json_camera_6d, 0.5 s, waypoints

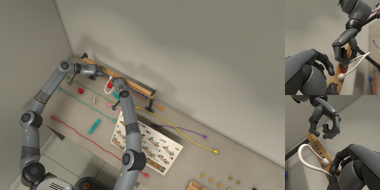R -162 -79 1369, -13 -25 96, -38 -88 -28, 0, tips 17 35 108, 24 52 108, 6 44 71, -13 41 63. L -266 -124 1345, 48 19 86, -88 17 45, 6, tips 17 -30 108, 25 -62 109, 6 -44 75, -13 -40 67. Base. Camera 1465, 7 -45 -89
{"right": {"position": [-0.162, -0.079, 1.369], "rotation": [-0.917, 0.399, -0.014, -0.379, -0.881, -0.283], "gripper": 0.000, "thumb": [0.017, 0.035, 0.108], "index": [0.024, 0.052, 0.108], "middle": [0.006, 0.044, 0.071], "ring": [-0.013, 0.041, 0.063]}, "left": {"position": [-0.266, -0.124, 1.345], "rotation": [0.055, 0.967, -0.249, -0.878, 0.166, 0.450], "gripper": 0.006, "thumb": [0.017, -0.030, 0.108], "index": [0.025, -0.062, 0.109], "middle": [0.006, -0.044, 0.075], "ring": [-0.013, -0.040, 0.067]}, "base": [0.000, 0.000, 0.000]}

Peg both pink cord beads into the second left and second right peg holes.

{"right": {"position": [-0.162, -0.079, 1.368], "rotation": [-0.917, 0.400, -0.014, -0.380, -0.881, -0.283], "gripper": 0.007, "thumb": [0.017, 0.030, 0.108], "index": [0.025, 0.062, 0.109], "middle": [0.006, 0.044, 0.075], "ring": [-0.013, 0.040, 0.067]}, "left": {"position": [-0.266, -0.124, 1.345], "rotation": [0.056, 0.967, -0.248, -0.878, 0.166, 0.450], "gripper": 0.006, "thumb": [0.017, -0.030, 0.108], "index": [0.025, -0.062, 0.109], "middle": [0.006, -0.044, 0.075], "ring": [-0.013, -0.040, 0.067]}, "base": [0.000, 0.000, 0.000]}
